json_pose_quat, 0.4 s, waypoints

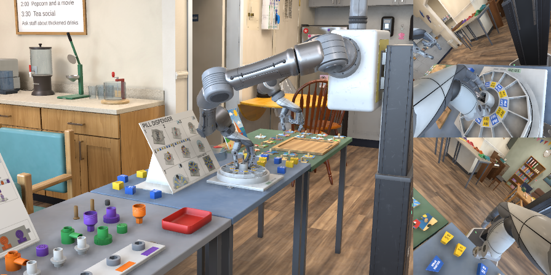R 386 -328 182, 0 0 -100, -98 -18 0, 34, tips 13 16 134, 16 85 135, 7 47 81, -11 44 71. L 491 -10 72, 0 0 -100, 66 75 0, 35, tips 14 -25 134, 26 -76 136, 7 -76 136, -11 -70 131. Base. Camera -314 1921 600, 44 -88 -20, -89 -45 0
{"right": {"position": [0.386, -0.328, 0.182], "rotation": [0.001, 0.767, -0.641, -0.001], "gripper": 0.034, "thumb": [0.013, 0.016, 0.134], "index": [0.016, 0.085, 0.135], "middle": [0.007, 0.047, 0.081], "ring": [-0.011, 0.044, 0.071]}, "left": {"position": [0.491, -0.010, 0.072], "rotation": [0.001, -0.352, -0.936, -0.001], "gripper": 0.035, "thumb": [0.014, -0.025, 0.134], "index": [0.026, -0.076, 0.136], "middle": [0.007, -0.076, 0.136], "ring": [-0.011, -0.070, 0.131]}, "base": [0.000, 0.000, 0.000]}

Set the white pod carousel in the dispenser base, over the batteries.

{"right": {"position": [0.386, -0.329, 0.182], "gripper": 0.036, "thumb": [0.013, 0.015, 0.134], "index": [0.016, 0.086, 0.135]}, "left": {"position": [0.490, -0.009, 0.106], "gripper": 0.054, "thumb": [0.013, -0.016, 0.134], "index": [0.025, -0.086, 0.136], "middle": [0.007, -0.085, 0.136], "ring": [-0.011, -0.087, 0.131]}}
